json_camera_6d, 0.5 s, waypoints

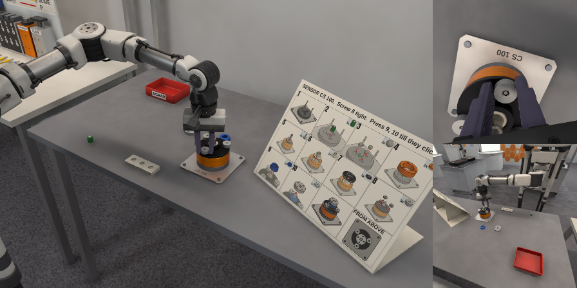R -33 13 1059, 0 82 57, -100 -4 5, 25. Base. Camera 693, 0 -82 -57
{"arm": {"position": [-0.033, 0.013, 1.059], "rotation": [-0.064, 0.566, -0.822, -0.998, -0.039, 0.051], "gripper": 0.025}, "base": [0.000, 0.000, 0.000]}

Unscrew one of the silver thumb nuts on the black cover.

{"arm": {"position": [-0.032, 0.014, 1.058], "rotation": [0.121, 0.563, -0.818, -0.993, 0.066, -0.101], "gripper": 0.040}, "base": [0.000, 0.000, 0.000]}
